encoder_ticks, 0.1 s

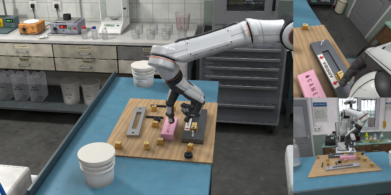R joints -14 22 84 -58 120 120, 583 33 89, 22 -2 -98, -78 -60 -16, 24, tips 21 35 176, 21 99 178, 9 62 105, -14 57 94, -31 55 84. Torso joints 436. Base. Camera 359 1329 795, 23 -87 -43, -97 -24 -4
1893,2298,3001,1383,3414,3416,24,21,35,176,21,99,178,9,62,105,-14,57,94,-31,55,84,436,0,0,2048

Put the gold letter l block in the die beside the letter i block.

1836,2259,3061,1371,3254,3377,24,21,35,176,21,98,178,9,62,105,-14,57,94,-30,55,84,436,0,0,2048
